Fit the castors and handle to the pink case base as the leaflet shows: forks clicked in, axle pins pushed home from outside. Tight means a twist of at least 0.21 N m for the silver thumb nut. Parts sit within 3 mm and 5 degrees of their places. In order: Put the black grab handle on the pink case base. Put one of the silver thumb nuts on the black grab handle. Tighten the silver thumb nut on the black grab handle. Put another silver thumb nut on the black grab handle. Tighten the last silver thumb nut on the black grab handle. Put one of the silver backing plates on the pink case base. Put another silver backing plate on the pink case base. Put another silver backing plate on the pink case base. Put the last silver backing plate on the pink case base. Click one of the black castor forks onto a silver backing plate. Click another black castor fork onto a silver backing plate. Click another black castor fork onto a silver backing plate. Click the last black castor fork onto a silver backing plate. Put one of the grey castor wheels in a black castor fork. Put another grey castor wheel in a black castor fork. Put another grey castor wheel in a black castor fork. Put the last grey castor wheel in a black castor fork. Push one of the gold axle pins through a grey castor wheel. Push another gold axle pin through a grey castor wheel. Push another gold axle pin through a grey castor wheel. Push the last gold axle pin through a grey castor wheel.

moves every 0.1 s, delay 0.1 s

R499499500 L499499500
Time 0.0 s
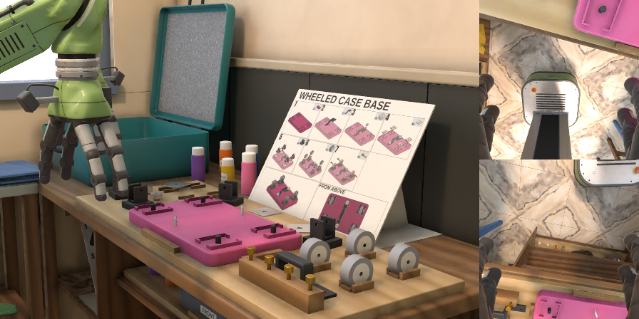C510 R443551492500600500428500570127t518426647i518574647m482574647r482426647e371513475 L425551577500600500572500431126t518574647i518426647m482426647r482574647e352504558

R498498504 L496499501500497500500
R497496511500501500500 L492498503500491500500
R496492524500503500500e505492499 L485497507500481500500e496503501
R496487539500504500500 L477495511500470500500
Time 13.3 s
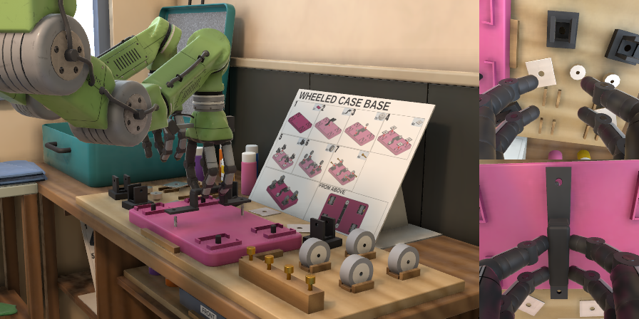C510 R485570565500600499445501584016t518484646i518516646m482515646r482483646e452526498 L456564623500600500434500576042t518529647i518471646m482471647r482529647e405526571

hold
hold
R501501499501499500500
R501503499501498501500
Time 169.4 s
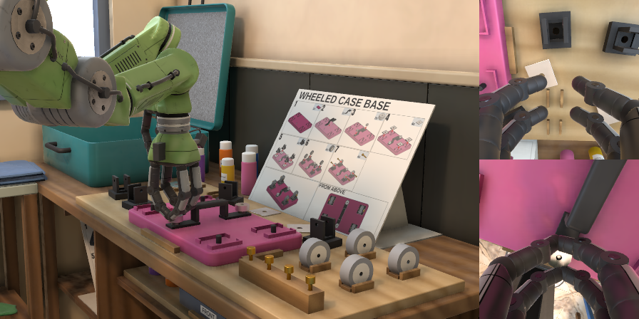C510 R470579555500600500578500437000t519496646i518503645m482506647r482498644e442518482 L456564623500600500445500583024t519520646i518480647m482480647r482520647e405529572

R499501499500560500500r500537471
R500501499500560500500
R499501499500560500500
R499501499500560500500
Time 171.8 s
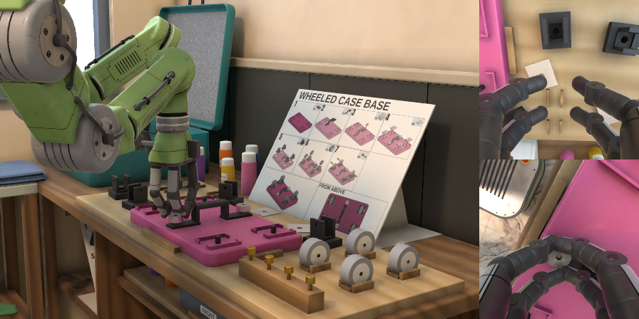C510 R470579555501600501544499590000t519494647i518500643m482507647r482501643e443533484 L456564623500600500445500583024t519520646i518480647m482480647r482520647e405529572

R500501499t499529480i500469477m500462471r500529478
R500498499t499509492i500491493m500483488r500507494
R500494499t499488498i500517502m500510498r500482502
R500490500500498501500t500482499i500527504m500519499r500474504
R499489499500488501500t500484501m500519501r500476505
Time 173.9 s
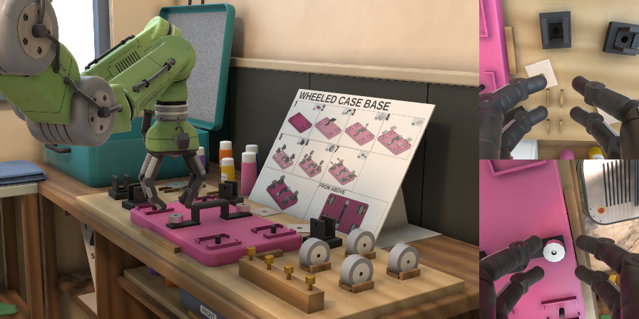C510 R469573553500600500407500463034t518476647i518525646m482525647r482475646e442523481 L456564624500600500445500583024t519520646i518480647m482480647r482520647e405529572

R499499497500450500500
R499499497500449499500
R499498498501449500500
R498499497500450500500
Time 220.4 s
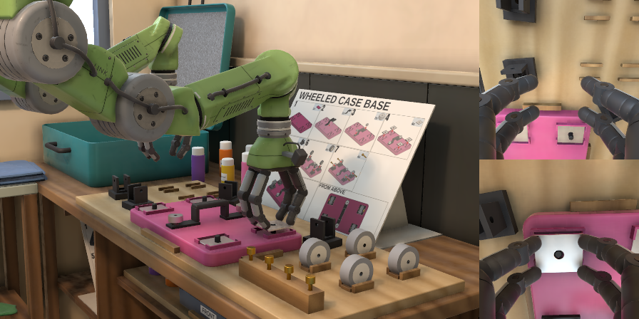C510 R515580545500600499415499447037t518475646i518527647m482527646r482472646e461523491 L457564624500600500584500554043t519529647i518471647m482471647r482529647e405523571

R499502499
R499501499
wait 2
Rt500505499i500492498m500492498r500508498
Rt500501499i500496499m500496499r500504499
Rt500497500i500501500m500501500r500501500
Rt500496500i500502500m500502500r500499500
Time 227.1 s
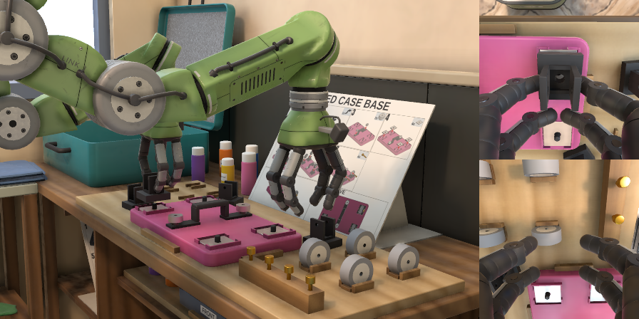C510 R527564513500600500415500447042t518471646i518529647m482529646r482471646e460518478 L460573586500600500447499585029t519522646i518478646m482491642r482509642e395537554

L499500500
L499500500
hold
hold
L500501500
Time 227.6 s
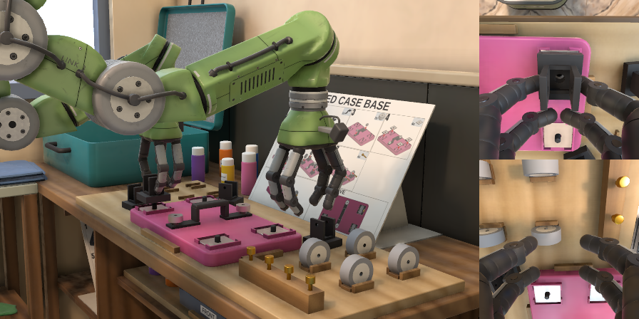C510 R527564513500600500415500447042t518471646i518529647m482529646r482471646e460518478 L460573586500600500447500585029t519522646i518478646m482491642r482509642e395537554

L500504500500499499500
L500505499
L499505499
L499505499
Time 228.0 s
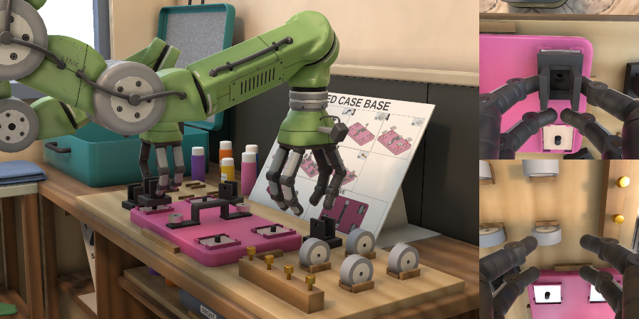C510 R527564513500600500415500447042t518471646i518529647m482529646r482471646e460518478 L460575586501600500446500584029t519522646i518478646m482491642r482509642e394538554

L499505500
L499505500
L499504500
hold
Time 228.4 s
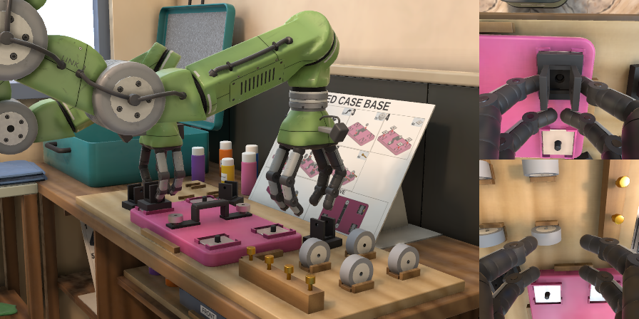C510 R527564513500600500415500447042t518471646i518529647m482529646r482471646e460518478 L460577586501600500446500584029t519522646i518478646m482491642r482509642e394539554

hold
L499504499
L499507499t500492498i500512497m500497501r500503501
L499510499t500493498i500510497
L499512500i500509498m500496502r500504502
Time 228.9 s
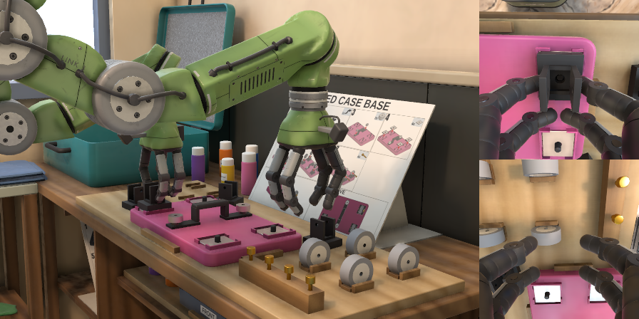C510 R526564513500600500415500447042t518471646i518529647m482529646r482471646e460518478 L460578586501600500446500584028t519522646i518478646m482491642r482509642e394539554

L499511500t500494498i500508498m500497501r500503501
L498511500t500493499m500497501r500503501
Li500507500
Lt500493499
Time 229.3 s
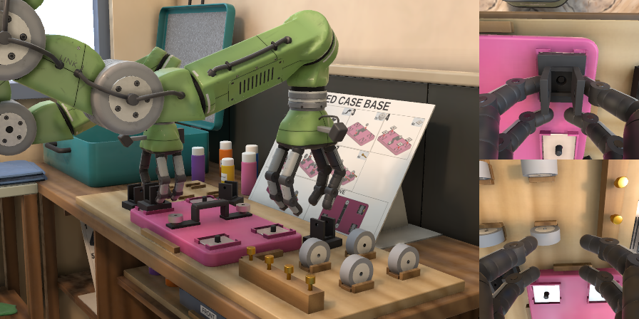C510 R526564513500600500415500447042t518471646i518529647m482529646r482471646e460518478 L460579586501600500446501584029t519524646i518479644m482486644r482514644e394539554

L498505500
L498499500i500506500
L498496500
L498493500i500507499m500499500
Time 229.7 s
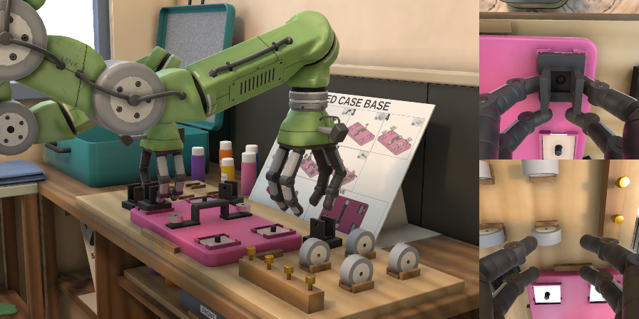C510 R527564513500600500415500447042t518471646i518529647m482529646r482471646e460519478 L460579586500600500447500584029t519524646i518478646m482486644r482515644e394539554

Lt500494499
L499495499
hold
hold
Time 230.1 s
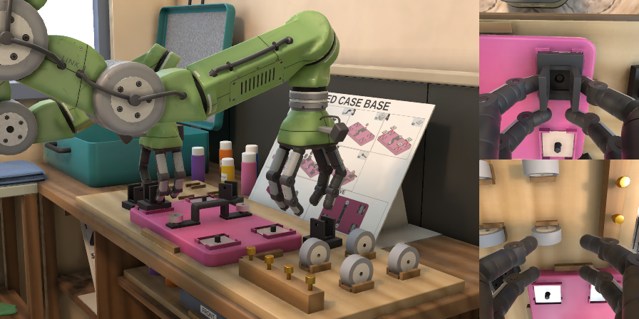C510 R527564513500600500415500447042t518471646i518529647m482529646r482471646e460518478 L460577586501600500446500584030t519523647i518477647m482485644r482515644e394539554

R501500499 Lt500495498r500501500
R510500496 L500499500t500498499i500504499
R522499492 L499500500t500501500i500499500r500499500
R538499487 Lm500499500r500501500
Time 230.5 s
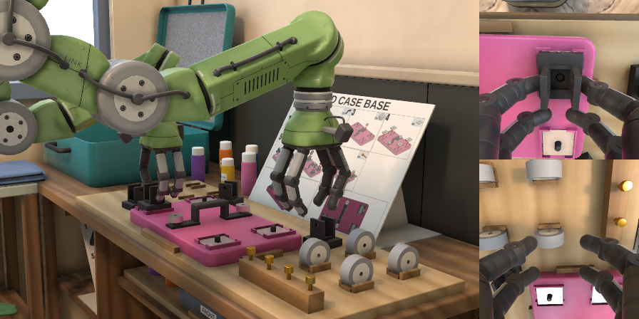C510 R529564513500600500415500447042t518471646i518529647m482529646r482471646e461518478 L460577586501600500446500584031t519524647i518477647m482485644r482515644e394539554

R549500483500500500500 L499499499t500501500i500498500m500498500r500502500
R542500486 L500494499t500502500i500498500m500497500r500503500
R526499491 L500488499t500504500i500497500m500496500r500504500
R511499495 L499478500t500506500i500494500m500490501r500510501
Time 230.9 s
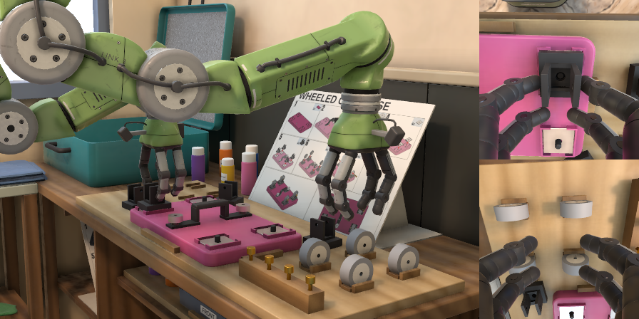C510 R547564507499600500415499447042t518471646i518529647m482529646r482471646e475514480 L460576586501600500446500584035t519526647i518475647m482483644r482517644e394539554

L497470501t500504500i500496500m500490502r500511502
L494469508500499500500m500491502
L490476518500498501500r500505501
L485492535500497501500
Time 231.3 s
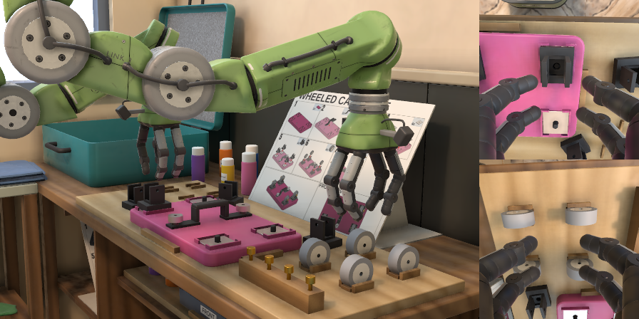C510 R548564506500600500415500447042t518471646i518529647m482529646r482471646e477514480 L459565588501600500446500584044t519531647i518470647m482472646r482528646e395532554

L480508548500495500500r500502500
L477516554500494500500m500499500
L477517551500495500500
L482513538501496500500
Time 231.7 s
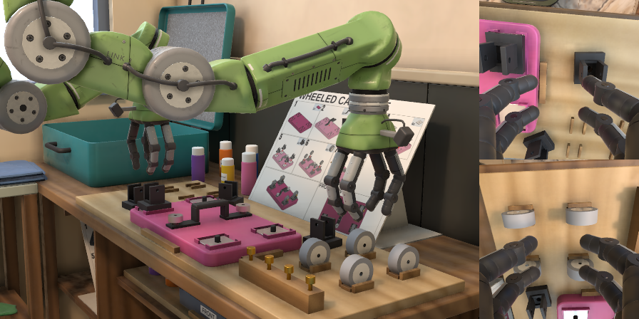C510 R549564507500600500415500447042t518471646i518529647m482529646r482471646e477514480 L451568607500600499440501580044t519531647i518470647m482471647r482530646e395531559

L488508523501497500500
L494503510
R499499499
hold
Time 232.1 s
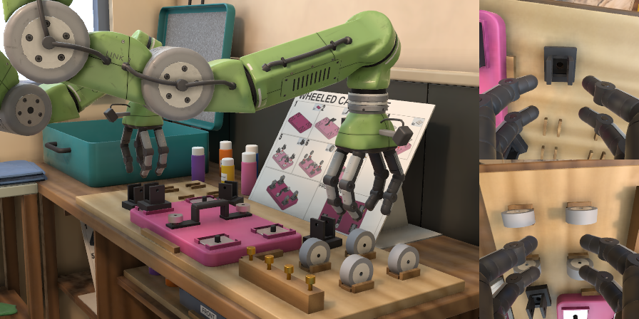C510 R548564507500600500415500447042t518471646i518529647m482529646r482471646e477514480 L446571616500600499438501578044t519531647i518470647m482470647r482530646e396532563

hold
hold
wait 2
R498499500 L498499500
hold
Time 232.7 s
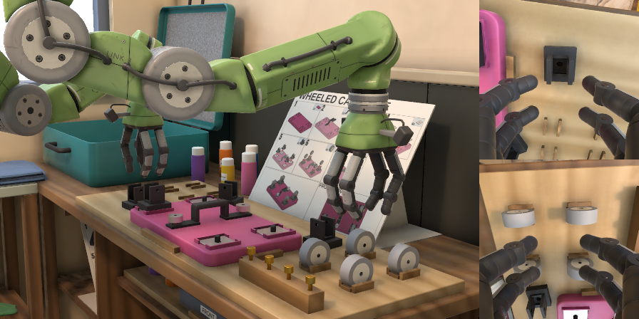C510 R548564507500600500415500447042t518471646i518529647m482529646r482471646e477514480 L446571616500600499438500578044t519531647i518470647m482470647r482530646e396532563

hold
hold
L500509499
L500519499
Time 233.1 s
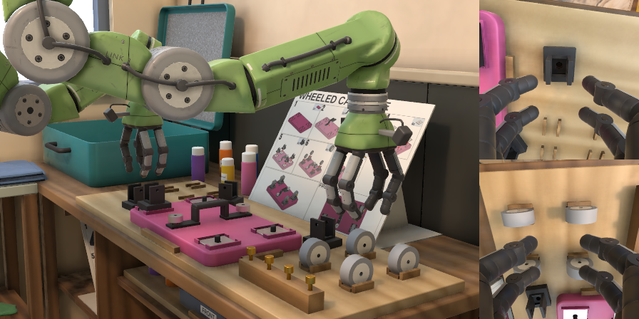C510 R548564507500600500415500447042t518471646i518529647m482529646r482471646e477514480 L446571616500600500438500578044t519531647i518470647m482470647r482530646e396532563

L500527499501501500500
L499529500
L499523500
L499514500
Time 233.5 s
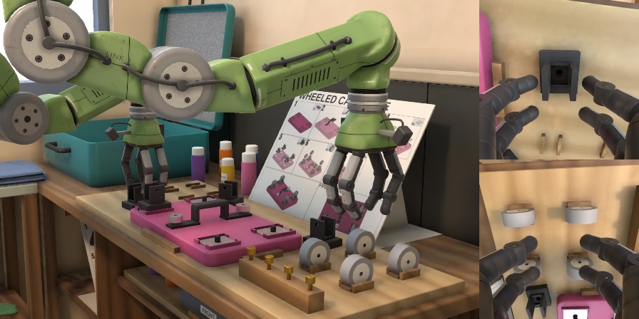C510 R548564507500600500415500447042t518471646i518529647m482529646r482471646e477514480 L446581616499600500438500579044t519531647i518470647m482470647r482530646e395536561

L499505499
hold
hold
hold
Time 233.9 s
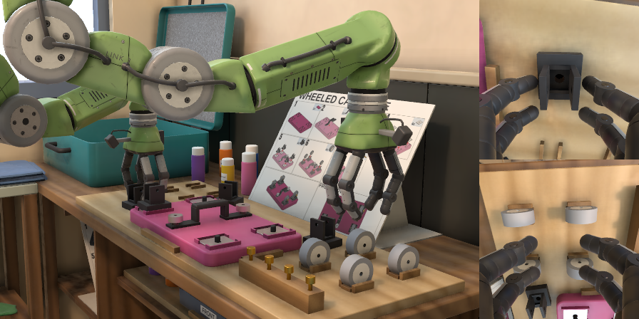C510 R548564507500600500415500447042t518471646i518529647m482529646r482471646e477514480 L446585616500600500438500579044t519531647i518470647m482470647r482530646e394537561

Lt499494499i500506499m500505500r500495500
Lr500490500
Lt500494500i500505500m500505500r500496500
Lt500495500i500504500m500505500r500495500
Lt500496500i500504500m500505500r500497500
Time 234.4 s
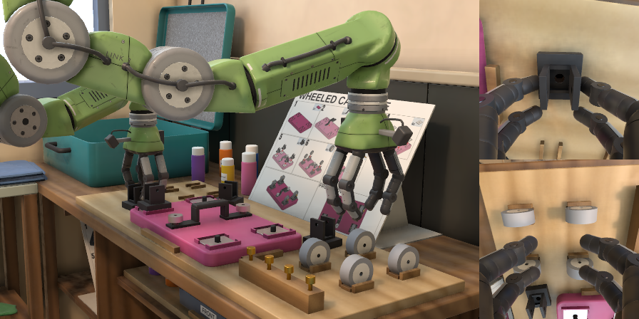C510 R548564507500600500415500447042t518471646i518529647m482529646r482471646e477514480 L446585616500600500438500579034t518525646i518475646m482475647r482523646e394537561

Lt500498499i500503499m500503499r500497499
Lt500495498i500508498m500506498r500493498
Lt500492497i500513496m500510496r500489496
L500497499i500513496m500509497r500490497
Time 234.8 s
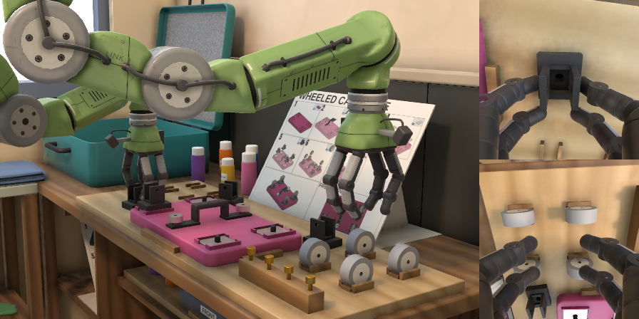C510 R548564507500600500415500447042t518471646i518529647m482529646r482471646e477514480 L446585616500600500438500579031t518523646i518477646m482480646r482520646e394537561

L500492498t500490498i500514496m500508498r500492498
L503484494t500490497
L506473487
L510464480500501500500
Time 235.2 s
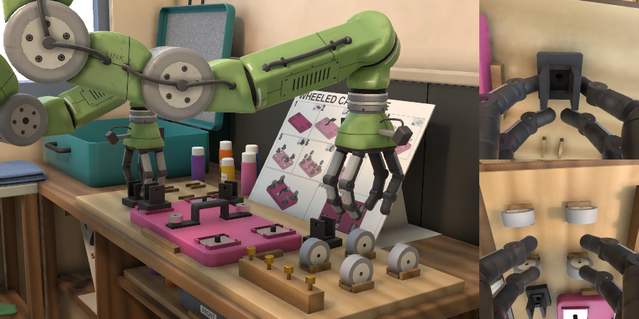C510 R548564507500600500415500447042t518471646i518529647m482529646r482471646e477514480 L447583615500600500438500579029t518522646i518478646m482489643r482509643e394536561

L513459476
L515461471t500492497i500513496m500499500r500501500
L518468466499501500500t500492498m500498501r500502501
L522480459499502500500i500512497
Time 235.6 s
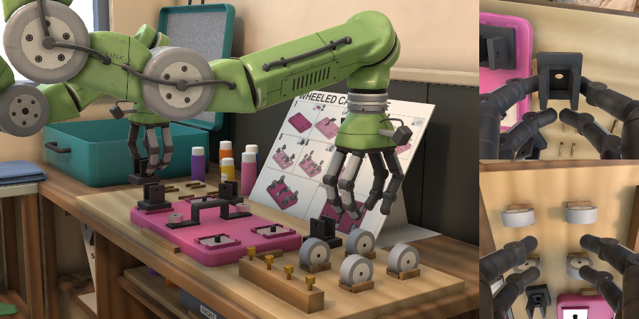C510 R548564507500600500415500447042t518471646i518529647m482529646r482471646e477514480 L452566605500600501439499579029t518522646i518477646m482491643r482508642e396531559

L526492452t500491497i500513496m500499500r500501500
L529501447499502500500t500491497
L530505444
L531505443499502500500
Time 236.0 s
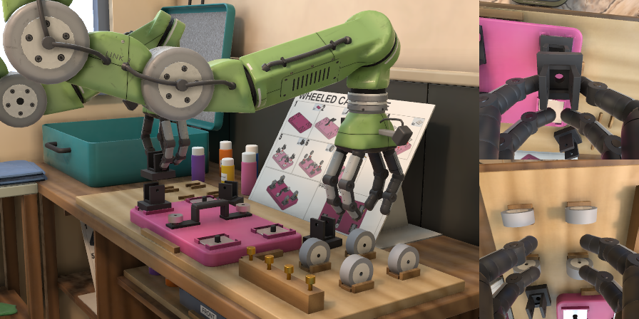C510 R548564507500600500415500447042t518471646i518529647m482529646r482471646e477514480 L463562587500600501441499581029t518522646i518477646m482489643r482510643e398527556

L531505444
L531505444499502499500
L530505443499502499500t500491497i500514496m500501500r500499500
L530505443499502499500
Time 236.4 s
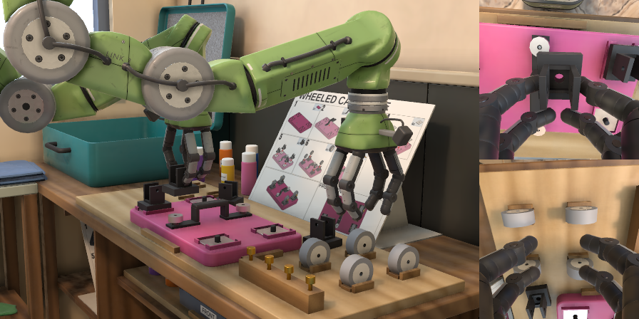C510 R548564507500600500415500447042t518471646i518529647m482529646r482471646e477514480 L477564564499600501443499582029t518522646i518477646m482489643r482510643e406529552

L530506444499502499500
L528509449
L524513456499501499500
L517514469t500492497i500513496m500499500r500501500
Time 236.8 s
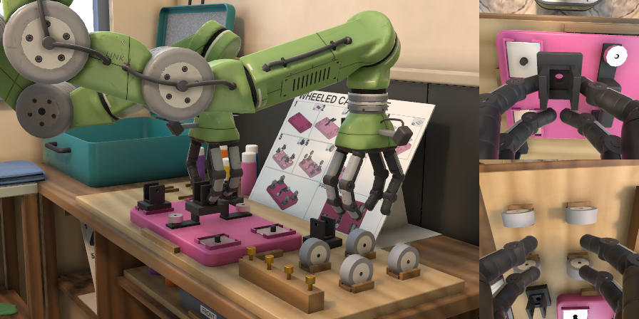C510 R548564507500600500415500447042t518471646i518529647m482529646r482471646e477514480 L488567544499600501445499583029t518522646i518477646m482490643r482509643e417530546

L508512483t500492498i500512497m500498501r500502501
L502508494
Li500513496m500499500r500501500
L499500501500501499500
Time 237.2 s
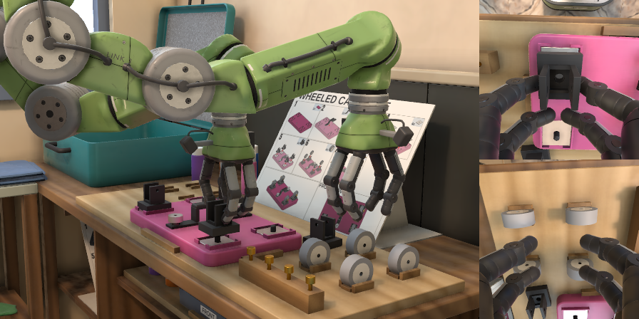C510 R548564507500600500415500447042t518471646i518529647m482529646r482471646e477514480 L495573532499600501445499584029t518522647i518477647m482489643r482510643e421531543

Li500511496m500499500r500501500
Lt500493498i500510497m500498501r500502501
L498500499
L497501499500501500500t500492497m500500501r500500501
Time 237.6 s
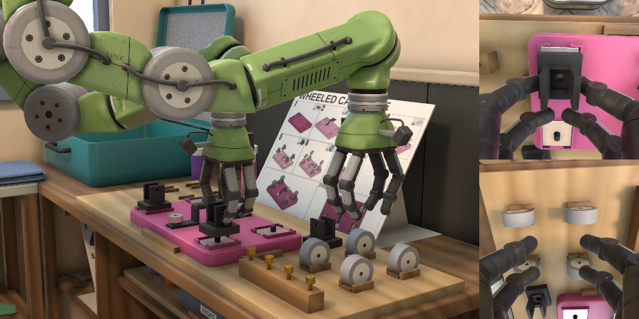C510 R548564507500600500415500447042t518471646i518529647m482529646r482471646e477514480 L495573532500600501446499584029t518522647i518477646m482488643r482511643e421531543

L496503499
L497504500
L498505500
L499505500
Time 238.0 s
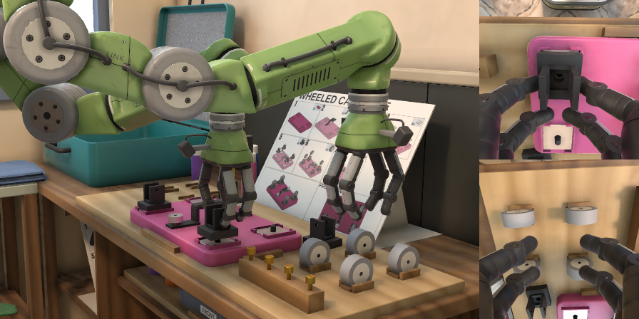C510 R548564507500600500415500447042t518471646i518529647m482529646r482471646e477514480 L494575532500600501447499585029t518522646i518477647m482488644r482511644e420532542

L499505500
L499504501t500493498m500499500r500501500
L498503500
hold
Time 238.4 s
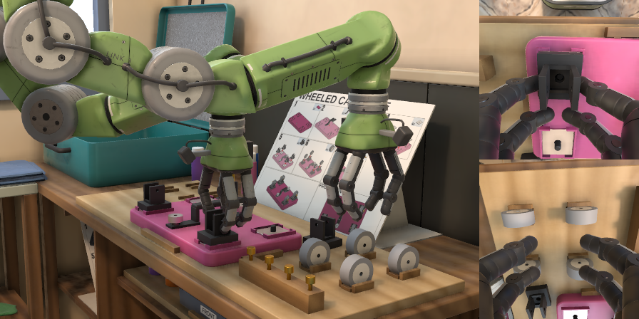C510 R548564507500600500415500447042t518471646i518529647m482529646r482471646e477514480 L494577532500600501447499585029t518522646i518477647m482488644r482511644e420532542

hold
Lt500492498i500512497m500502499r500498499
Lt500491497i500513496m500503498
L499502501t500492497i500512496m500501499r500499499
L499505501t500493498i500510497m500499500r500501500
L499508501i500509498m500497502r500502501
